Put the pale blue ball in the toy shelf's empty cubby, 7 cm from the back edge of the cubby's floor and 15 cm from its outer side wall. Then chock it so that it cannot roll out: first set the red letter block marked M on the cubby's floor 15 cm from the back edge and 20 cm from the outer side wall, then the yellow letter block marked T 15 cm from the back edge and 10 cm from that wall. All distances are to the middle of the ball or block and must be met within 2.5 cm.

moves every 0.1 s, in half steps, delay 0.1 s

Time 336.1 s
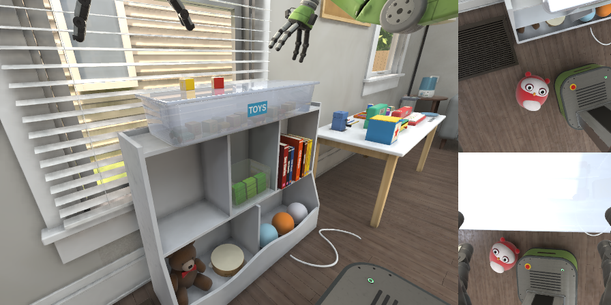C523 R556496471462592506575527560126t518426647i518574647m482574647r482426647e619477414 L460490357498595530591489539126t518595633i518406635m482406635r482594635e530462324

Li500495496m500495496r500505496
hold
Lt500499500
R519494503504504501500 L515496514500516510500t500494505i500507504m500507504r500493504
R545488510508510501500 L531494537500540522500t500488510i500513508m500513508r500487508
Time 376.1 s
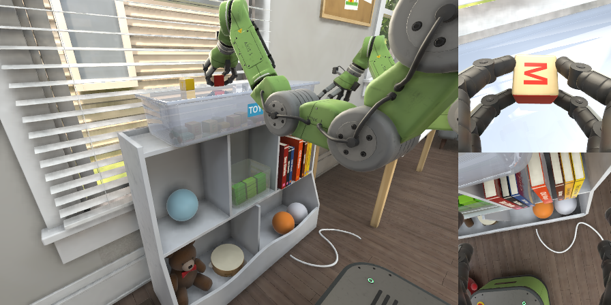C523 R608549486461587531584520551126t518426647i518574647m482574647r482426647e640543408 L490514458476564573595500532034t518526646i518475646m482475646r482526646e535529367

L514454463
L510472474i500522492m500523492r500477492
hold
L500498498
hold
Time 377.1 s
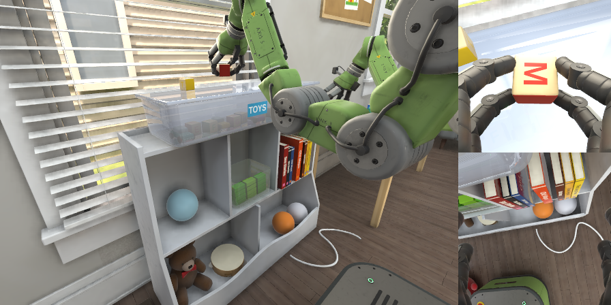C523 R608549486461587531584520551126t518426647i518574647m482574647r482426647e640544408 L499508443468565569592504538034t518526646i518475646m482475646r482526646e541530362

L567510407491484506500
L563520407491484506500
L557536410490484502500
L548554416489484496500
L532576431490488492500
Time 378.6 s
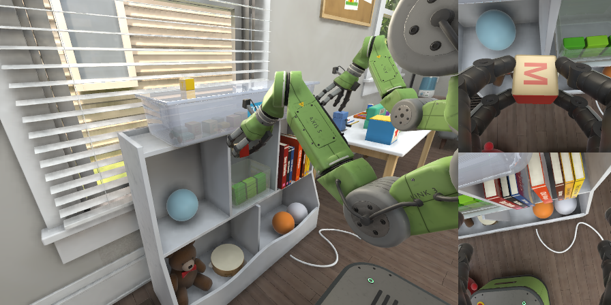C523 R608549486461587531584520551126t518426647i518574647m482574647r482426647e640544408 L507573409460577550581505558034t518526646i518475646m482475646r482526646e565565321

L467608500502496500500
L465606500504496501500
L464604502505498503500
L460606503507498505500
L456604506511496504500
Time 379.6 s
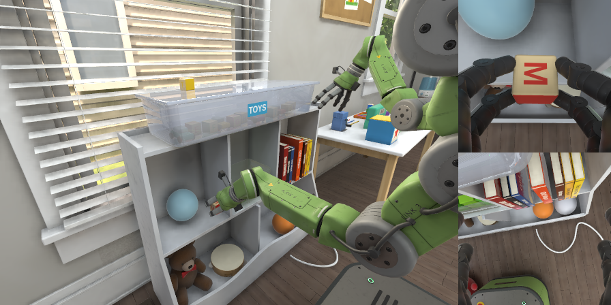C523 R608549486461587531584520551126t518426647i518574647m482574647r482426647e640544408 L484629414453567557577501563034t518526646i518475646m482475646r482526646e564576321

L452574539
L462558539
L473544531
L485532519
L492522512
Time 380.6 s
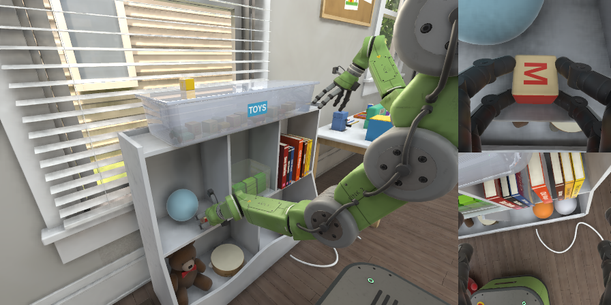C523 R608549486461587531584520551126t518426647i518574647m482574647r482426647e640544408 L474647423451565559577500564034t518526646i518475646m482475646r482526646e552575334

hold
Lt500492497i500513496m500513496r500487496
Lt500499500i500501500m500501500r500499500
Lt500501500i500499500m500499500r500501500
Lt500501500i500498500m500499500r500501500
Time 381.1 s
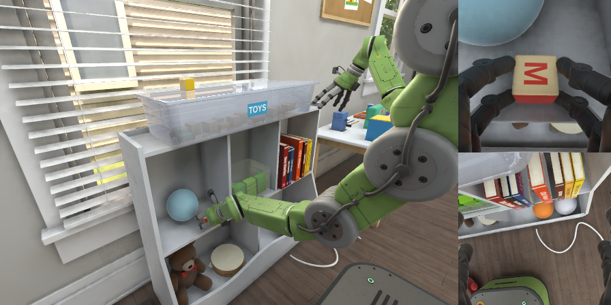C523 R608549486461587531584520551126t518426647i518574647m482574647r482426647e640544408 L474647424451564559577500564037t518527646i518474646m482474646r482527646e552575334

Lt500502500i500498500m500498500r500501500
Lt500502500i500498500m500498500r500502500
Lt500503500i500498500m500497500r500503500
Lt500502500i500498500
Li500497500m500497500r500502500
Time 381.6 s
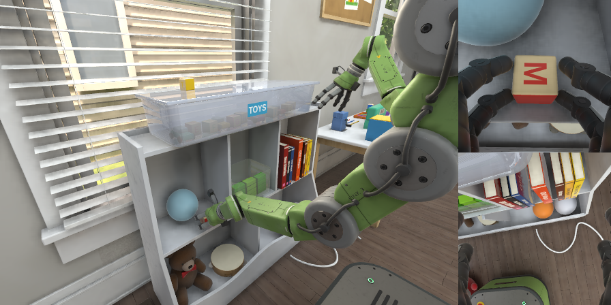C523 R608549486461587531584520551126t518426647i518574647m482574647r482426647e640544408 L474647424451564559577500564043t518530646i518471646m482471646r482530646e552575334

Lt500501500
L505494493r500501500
L513482483
L523468471t500503500i500497500m500497500r500503500
L532456462
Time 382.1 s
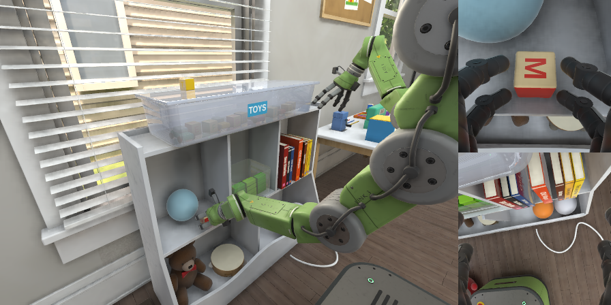C523 R608549486461587531584520551126t518426647i518574647m482574647r482426647e640544408 L477643420451564559577500564047t518532646i518468646m482468646r482532646e556576329

L537454457
L533456459
L525466471
L512484486t500500501
Li500500501
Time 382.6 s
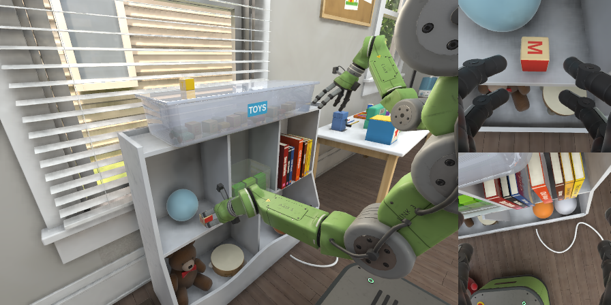C523 R608549486461587531584520551126t518426647i518574647m482574647r482426647e640544408 L484634412451564559577500564052t518534646i518466646m482466646r482534646e565576319

hold
hold
hold
hold
L502500500
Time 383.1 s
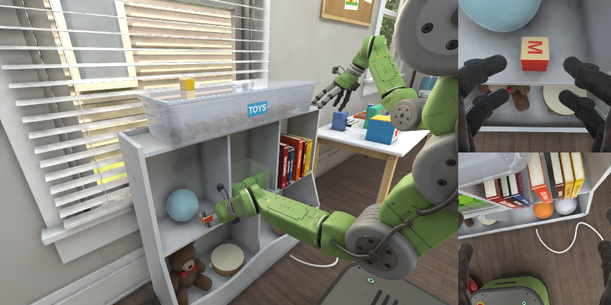C523 R608549486461587531584520551126t518426647i518574647m482574647r482426647e640544408 L484634412451564559577500564052t518534647i518466647m482466646r482534646e565576319

hold
hold
hold
L512470500496498499500t500501500i500499500m500499501r500501501
L524440500491494497500
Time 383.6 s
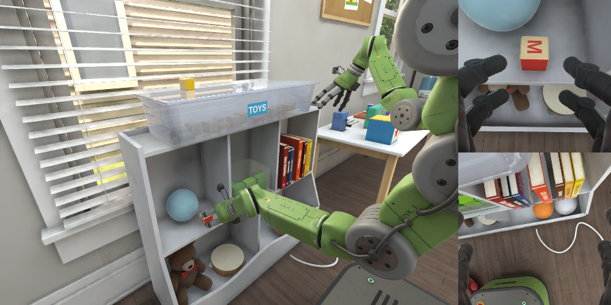C523 R608549486461587531584520551126t518426647i518574647m482574647r482426647e640544408 L485632412451565558577500564052t518534647i518466647m482466646r482534646e566576319

L533416500489492498500m500499500r500501500
L536404500489492498500
L538398499489494498500
L538398499489494498500
L539396501489494498500
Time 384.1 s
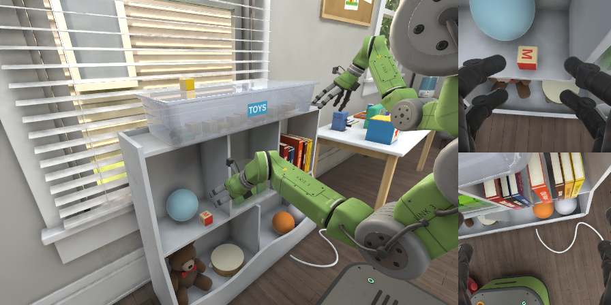C523 R608549486461587531584520551126t518426647i518574647m482574647r482426647e640544408 L495608411449571548573506569053t518535647i518466647m482465646r482535646e568572316

L539396501492494499500
L538396499492494499500
L536398498493494497500
L535396500495496497500
L534396498496498499500
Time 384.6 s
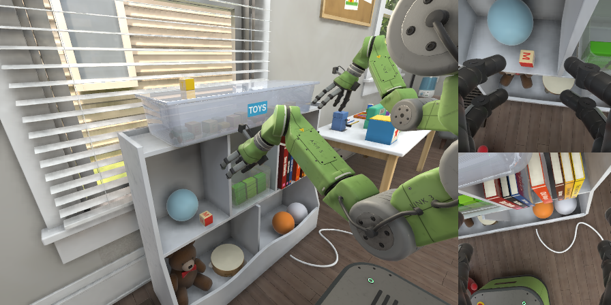C523 R608549486461587531584520551126t518426647i518574647m482574647r482426647e640544408 L505581411447574541569509572053t518535647i518466647m482465646r482535646e566566321

L534396498
L534396498500500498500
L530394499
L525394502502500500500
L521392504504500501500
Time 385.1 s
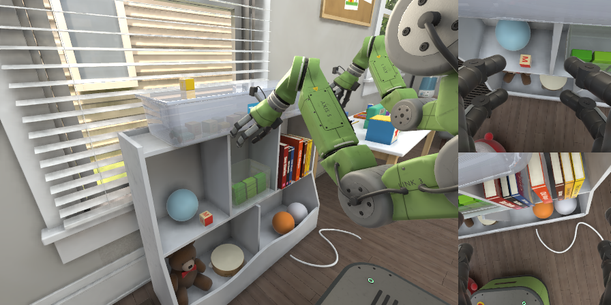C523 R608549486461587531584520551126t518426647i518574647m482574647r482426647e640544408 L513553411447574541569509572053t518535647i518466647m482465646r482535646e563557329

L515392505505500503500
L510394508505500505500
L500394512507500507500
L483400519509500506500
L467408528509500506500
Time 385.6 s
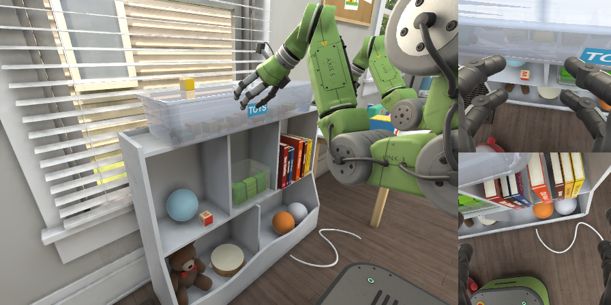C523 R608549486461587531584520551126t518426647i518574647m482574647r482426647e640544408 L513525414444569545569508572053t518535647i518466647m482465646r482535646e561543341

L446424538504500501500
L431436547501502496500
L422448553499502492500
L418458553498502490500
L416466554498502488500
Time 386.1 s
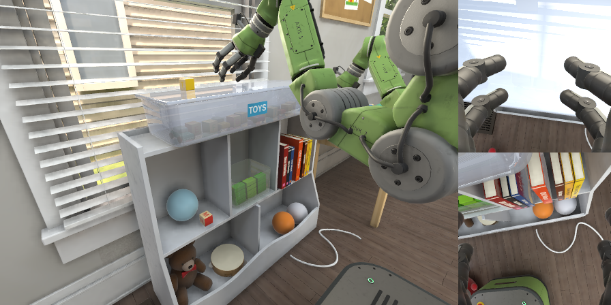C523 R608549486461587531584520551126t518426647i518574647m482574647r482426647e640544408 L496509428448572545569506572053t518535647i518466647m482465646r482535646e549525357

L412470554496502489500
L412474554496502487500
L414478554496504487500
L427484546496502489500
L445488532499502492500
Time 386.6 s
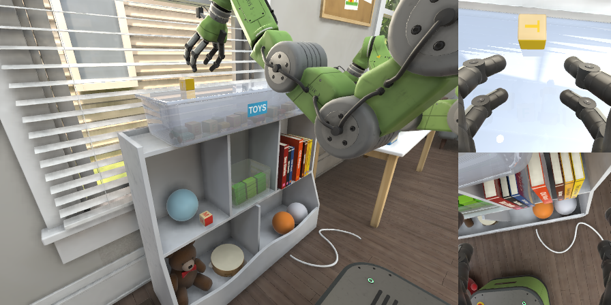C523 R608549486461587531584520551126t518426647i518574647m482574647r482426647e640544408 L474503442459582540571501571053t518535647i518465647m482465646r482535646e532503369

L470494516
L491498504
hold
hold
L494520509500498500500
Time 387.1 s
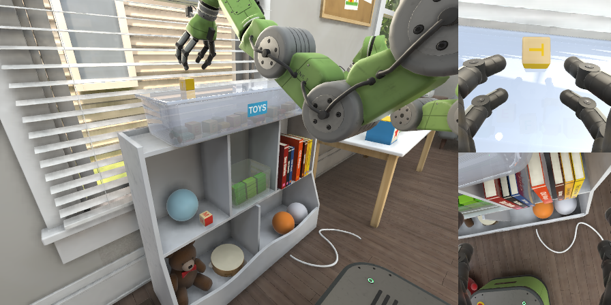C523 R608549486461587531584520551126t518426647i518574647m482574647r482426647e640544408 L470503445460582541571500570053t518535647i518465647m482465646r482535646e530500370

L485540519
L478550524500498500500
L478550524t500499500i500501500
L479542520m500502500r500499500
L482534515t500497500i500503500m500503500r500498500
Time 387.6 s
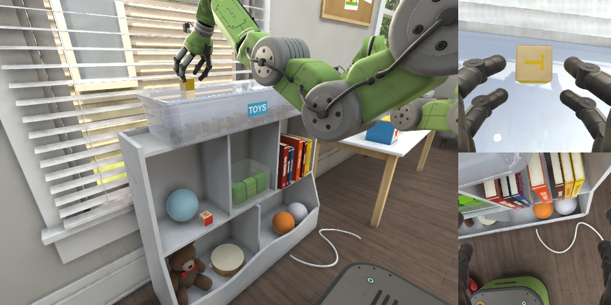C523 R608549486461587531584520551126t518426647i518574647m482574647r482426647e640544408 L465515451460582540570500571052t518534647i518466647m482465646r482535646e528505373

L488526510502500502500t500497499i500504499r500497500
L491520506t500491498i500512497m500511498r500489498
L494510503t500499500i500501500m500501500r500499500
Lt500493499i500509498m500510498r500491498
Lt500503501i500496501m500497501r500503501
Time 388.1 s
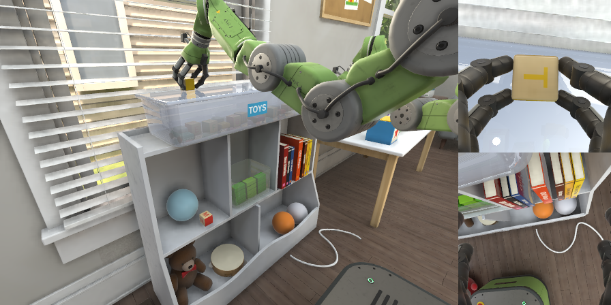C523 R608549486461587531584520551126t518426647i518574647m482574647r482426647e640544408 L463519453459582540570500571040t518528646i518473646m482472646r482529646e527507374

Lt500499501i500501501m500501501r500499501
Lt500497500i500504500m500503500r500497500
Lt500489497i500515496m500515496r500486496
Lt500483494i500524492m500524492r500476492
Lt500482494i500524491m500524491r500476492
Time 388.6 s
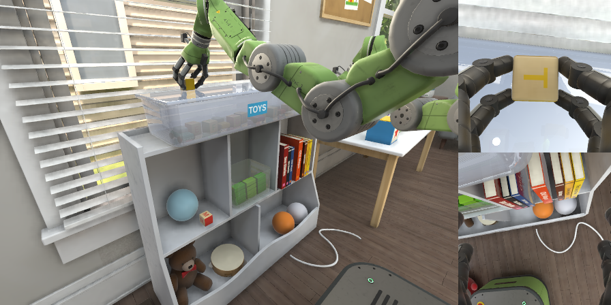C523 R608549486461587531584520551126t518426647i518574647m482574647r482426647e640544408 L463519453459582541570500571035t518526646i518475646m482475646r482526645e527507374

L502496498m500523492
L502490498t500484495
L505468493i500524492
L510450488
L517442483
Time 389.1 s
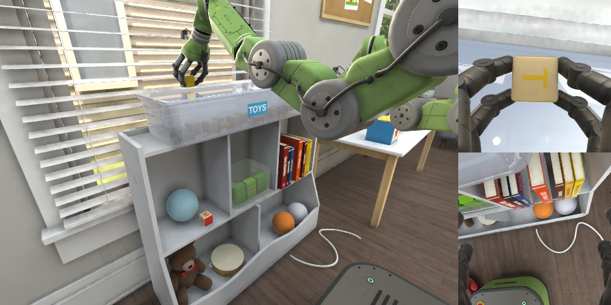C523 R608549486461587531584520551126t518426647i518574647m482574647r482426647e640544408 L464513452459582541570500571034t518525646i518475646m482475646r482525645e527504374

L521450480
L514466485
hold
hold
hold
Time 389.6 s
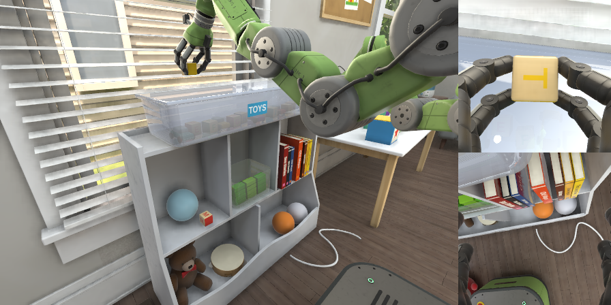C523 R608549486461587531584520551126t518426647i518574647m482574647r482426647e640544408 L466507450459582541570500571034t518525646i518475646m482475646r482525645e528500373

L515500469
L529500438502502502500
L539502414505504503500
L543506403504504501500
L545510398502504502500
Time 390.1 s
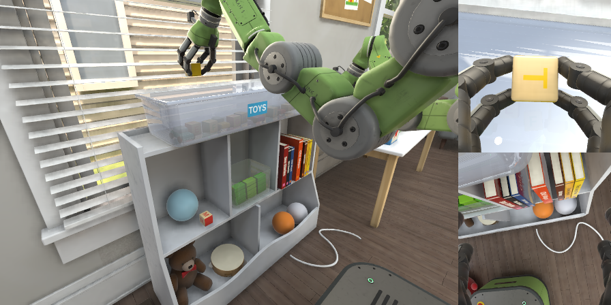C523 R608549486461587531584520551126t518426647i518574647m482574647r482426647e640544408 L474507434458579544572499569034t518525646i518475646m482475646r482525645e534510361

L545512398502506502500
L543514399
L543518399500504500500
L541528399500504502500
L540538403500504500500
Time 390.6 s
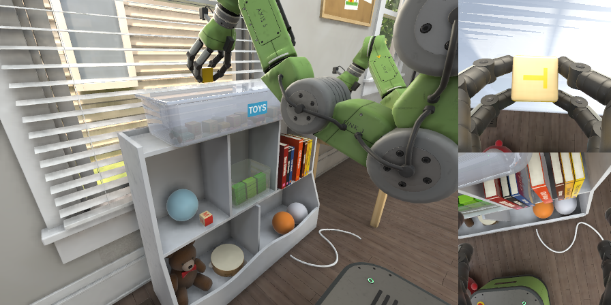C523 R608549486461587531584520551126t518426647i518574647m482574647r482426647e640544408 L485512407457576549575499566034t518525646i518475646m482475646r482525645e541527345

L533554413498504498500
L525570424494504499500
L514588443493502497500
L503600461493500497500
L493606473493500497500
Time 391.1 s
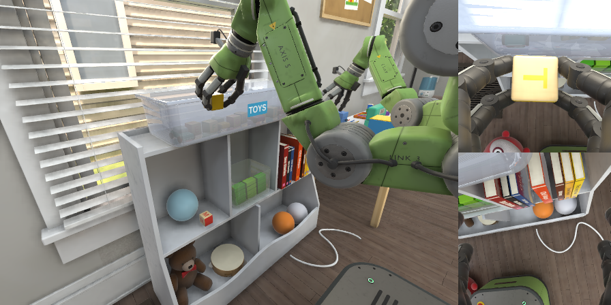C523 R608549486461587531584520551126t518426647i518574647m482574647r482426647e640544408 L490532390459577548576501565034t518525646i518475646m482475646r482525645e550546331

L489606482
L485608486497500496500
L484606491
L481604495
L480604500498500498500
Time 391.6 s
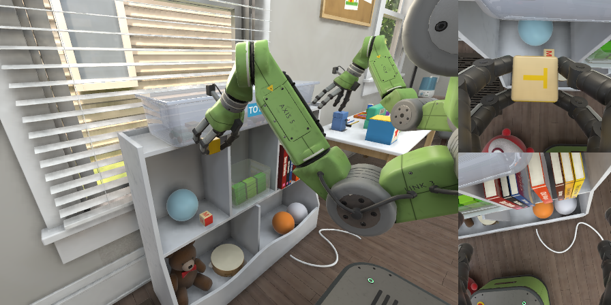C523 R608549486461587531584520551126t518426647i518574647m482574647r482426647e640544408 L486561387460579546577501564034t518525646i518475646m482475646r482525645e557562324

L478604502
L476604502500498500500
L474604505
L475604507500500500500
L473602509500500498500
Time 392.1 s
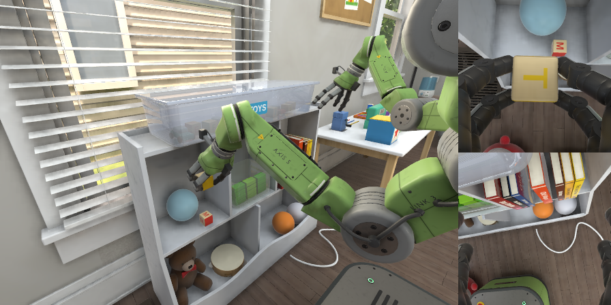C523 R608549486461587531584520551126t518426647i518574647m482574647r482426647e640544408 L479589389461580545576500564034t518525646i518475646m482475646r482525645e562570321

L471602509
L468600514
L467598518500500500500
L463596521
L460596526498500500500
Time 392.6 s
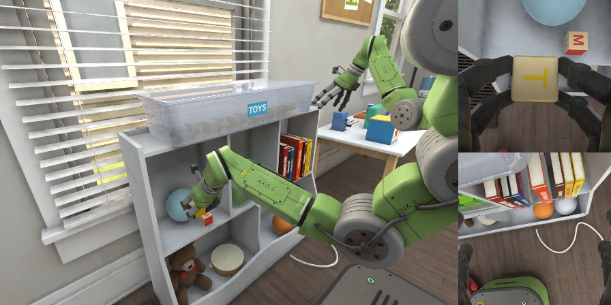C523 R608549486461587531584520551126t518426647i518574647m482574647r482426647e640544408 L471614392463581545577500564034t518525646i518475646m482475646r482525645e559573322

L457592532
L456586538500500500500
L459576542
L461564544500500500500
L468550536
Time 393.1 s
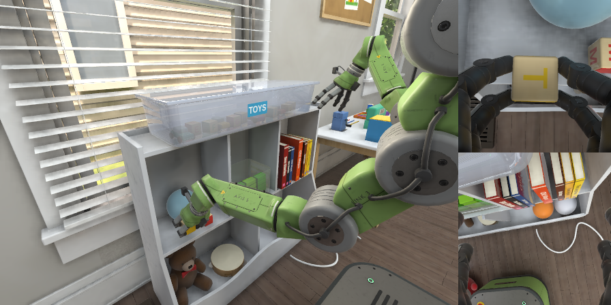C523 R608549486461587531584520551126t518426647i518574647m482574647r482426647e640544408 L459640403464582544577500564034t518525646i518475646m482475646r482525645e544572333

L478538526
L489528516
L494520511
L497510505
hold
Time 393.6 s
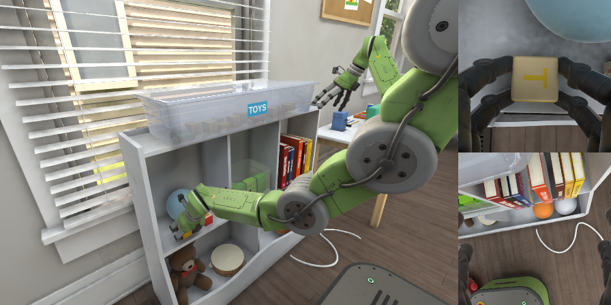C523 R608549486461587531584520551126t518426647i518574647m482574647r482426647e640544408 L455647408463582544577500564034t518525646i518475646m482475646r482525645e538570338

hold
hold
hold
Lt500488496i500519494m500518494r500483495
Lt500496499i500507499m500506499r500494499
